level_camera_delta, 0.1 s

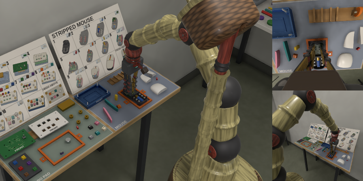R 51 1296 1446, 0 100 0, 72 -1 69, 20. Base. Camera 1327, 4 67 74, 100 -6 0

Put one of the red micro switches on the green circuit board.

R506480506500495499500 B500500500
